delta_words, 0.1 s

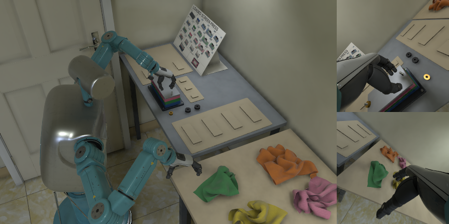R 33 1124 855, 0 100 0, 98 0 20, 96, tips 15 -12 123, 21 106 124, 4 106 125. L -36 1182 1476, 0 100 1, -93 0 -37, 35, tips 15 -22 124, 24 -72 125, 7 -72 125. Base. Camera 1318, -2 68 73, 100 2 0

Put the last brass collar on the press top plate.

R right 0 tipaway 0 L right 8 down 3 near 30 tipaway 0 open 1t500500500i500500500m500500500 B500500500
